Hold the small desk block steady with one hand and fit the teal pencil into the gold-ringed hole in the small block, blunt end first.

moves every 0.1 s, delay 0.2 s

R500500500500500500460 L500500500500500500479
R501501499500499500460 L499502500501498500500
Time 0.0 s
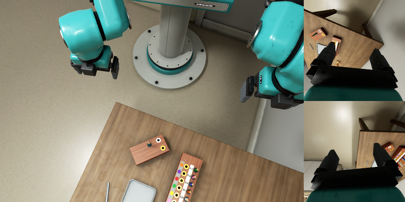C571 R459670327499600500599501484094 L567643298500600500599500486094

R502501496499497500460 L497505500503495499500
R505503491497493500500 L492512499506489499500
R507505486495489500500 L486519499510482500500
R510507481494486500500 L482525498514476501500
R511508478493484499460 L479529498516472502500
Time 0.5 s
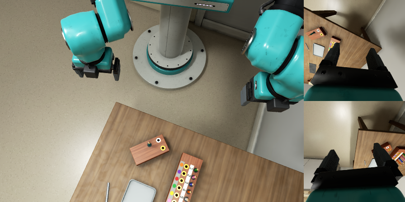C571 R461671323499600496600500494088 L564648298500600509600500502073

R513508476492482499460 L477531497517470504500
R513508476492482499460 L475530497516470507500
R513508476492482499467 L475531496516470509500
R513509477492482498500 L475530496515470510500
R513509477492482497500 L474530495513470511500
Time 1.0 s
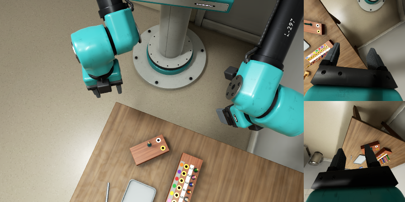C571 R467675311504599484596500527043 L551664296478592533584500554073

R513508477493482497500 L474529494512469513500
R513507478493482497500 L474529493510469515500
R514507478493482496500 L474529492508469516500
R513507478494483496500 L474529492506469517500
R513508479495484496500 L476529491505470517500
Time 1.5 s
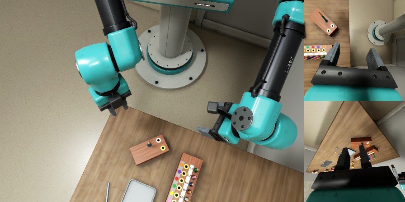C571 R475680299518595475582500558028 L536680293439574528541500591073

R513507479495483495500 L476528490503469518500
R513507480495483494500 L477528490500469518500
R512507481495484495500 L480526491498471516500
R511507482496485495500 L482524491498474514500
R510506484497487495500 L486520493497479511500
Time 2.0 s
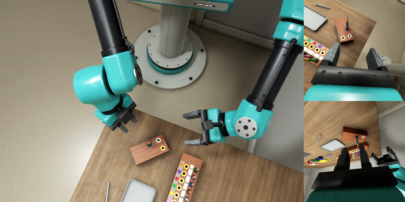C571 R482684288534590474560500580028 L523695288413549489487500599073

R509505486497489496500 L490515495497484509500
R507503491498492497500 L494511496497488506500
R504502494499495498500 L496507497498492503500
R501500497499497499500 L498503499499496502500
hold
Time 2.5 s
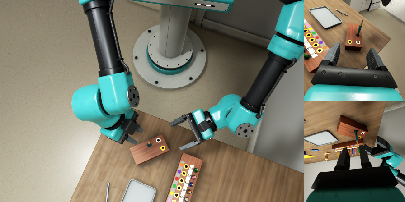C571 R486686282544587478545500589028 L518702284414535463460500592073

hold
R501501500500500500493 L499500500
R503505500 L493503498
R505510500 L486506496
R508514500 L480511493500499500500
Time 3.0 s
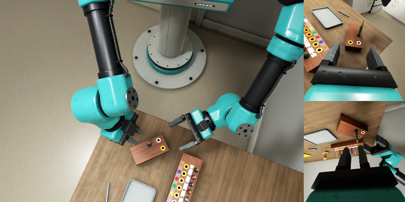C571 R486687281545587478544500590021 L517703284414534462459500591073

R511516500 L478515491
R510514500 L480515491
R508510500 L485512493500500500460
R505505500 L491507497500500500460
R502503500 L496503499500499500460
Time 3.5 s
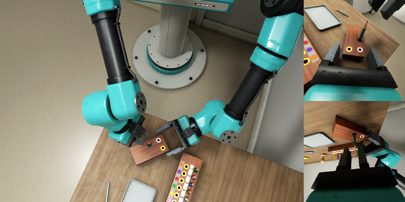C571 R491694281545587478544500590021 L507710280414534461459500591069

L499501500500499500460
L500501500500500500490
L500501500500500500490
L500501500500500500490
hold
hold
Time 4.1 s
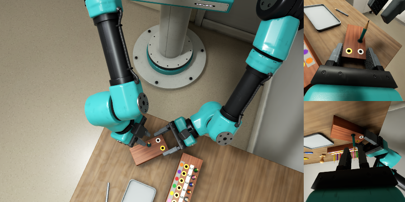C571 R492695281545587478544500590021 L506710279415534460458500591060

R503506497500500500496
R507514495
R510520494500499500497
R511521495
R509517496
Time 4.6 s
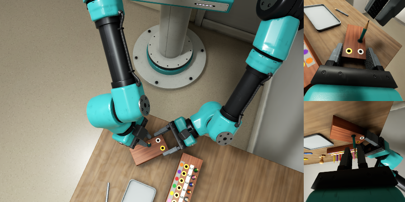C571 R493699280545587478543500590014 L506710279415534461458500591060

R506511497500500500496
R503506498
R501504499500500500497
hold
R500500500500500500497
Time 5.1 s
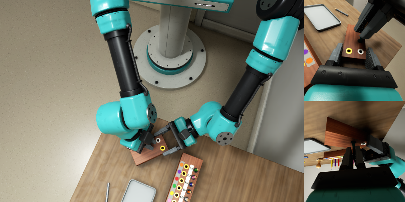C571 R497705278545587479543500590007 L506710279415534461458500591060

hold
hold
R500494500
R500486500
R500480500
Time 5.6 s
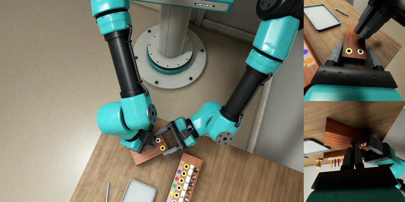C571 R497705278545587479543500590006 L506710279415534461458500591060

R500479500
R501481500
R503486499
R509492497
R516496496
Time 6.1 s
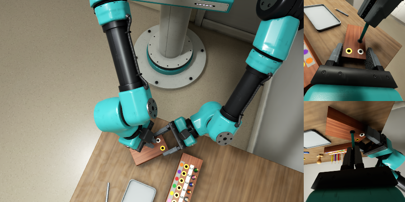C571 R497695278545587479543500590006 L506710279415534461458500591060

R521501496
R522504495
R517506496
R510506497
R504505499
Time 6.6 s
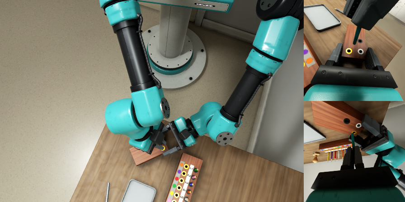C571 R507695276545587479543500591006 L506710279415534461458500591060

R502503500
hold
hold
hold
R500502500
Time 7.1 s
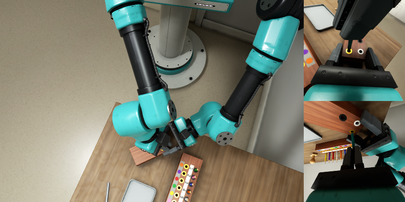C571 R508697276545587479543500590006 L506710279415534461458500591060

R500505501
R500507501
R500507500
hold
hold
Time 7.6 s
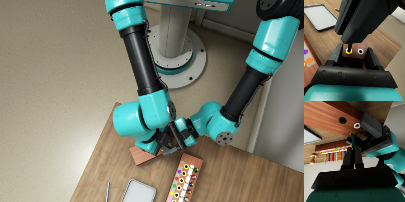C571 R508699276545587478543500590006 L506710279415534461458500591060

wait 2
R500505500
R500510500
R500513500
R500512500
R500510500
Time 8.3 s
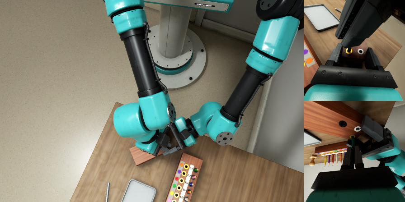C571 R509702276545587479543500590006 L506710279415534461458500591060

R500507500
hold
hold
R500503500500500500512
hold
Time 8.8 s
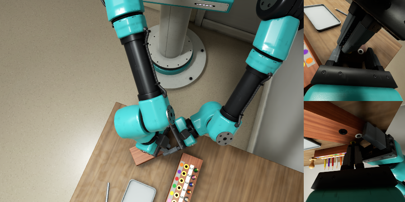C571 R509705276545587478543500590006 L506710279415534461458500591060

hold
hold
R499496501
R496490502
R491481504 L500501500500500500511
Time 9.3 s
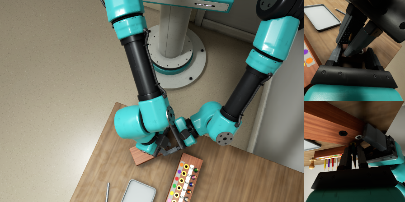C571 R508706276545587478543500590018 L506710279415534461458500591060

R485472507
R482465508501500500517 L501499501
R480460506 L503497502
R478460503500500500540 L510491504
R476463499500500500540 L519483508
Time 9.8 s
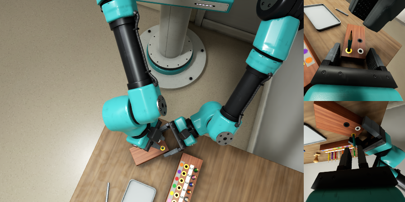C571 R501690279545587479543500590028 L506710280415534461458500591071

R477471497500500500540 L528477511500500500523
R482481497500500500540 L533475512
R489489497500500500539 L532477511
R496495498 L525482508
L516490505
